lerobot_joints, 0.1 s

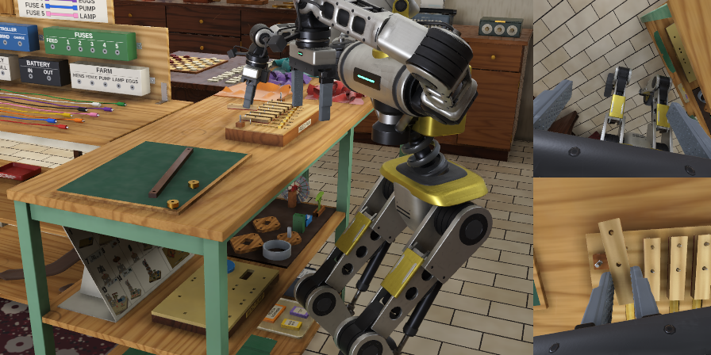R joints 81 130 -81 123 -90 79 30, 194 -542 870, 16 -12 -98, -60 -80 0, 21. L joints 124 46 -89 114 123 -103 73, 333 161 1040, 0 0 -100, 0 -100 0, 110. Torso joints 294. Base. Camera 906 1311 1371, -36 -86 -35, -92 38 1
{"right_j1.pos": 80.8, "right_j2.pos": 129.8, "right_j3.pos": -80.8, "right_j4.pos": 122.7, "right_j5.pos": -89.8, "right_j6.pos": 78.7, "right_j7.pos": 30.4, "right_grip.pos": 19, "left_j1.pos": 124.3, "left_j2.pos": 45.7, "left_j3.pos": -88.8, "left_j4.pos": 114.0, "left_j5.pos": 123.1, "left_j6.pos": -103.0, "left_j7.pos": 72.5, "left_grip.pos": 100, "t1.pos": 294.4, "forward.pos": 0.0, "left.pos": 0.0, "turn_left.pos": 0.0}

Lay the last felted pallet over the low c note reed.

{"right_j1.pos": 80.6, "right_j2.pos": 132.6, "right_j3.pos": -83.7, "right_j4.pos": 127.3, "right_j5.pos": -92.6, "right_j6.pos": 76.7, "right_j7.pos": 41.1, "right_grip.pos": 0, "left_j1.pos": 124.6, "left_j2.pos": 45.5, "left_j3.pos": -88.6, "left_j4.pos": 113.6, "left_j5.pos": 123.3, "left_j6.pos": -103.3, "left_j7.pos": 72.4, "left_grip.pos": 100, "t1.pos": 291.6, "forward.pos": 0.0, "left.pos": 0.0, "turn_left.pos": 0.0}
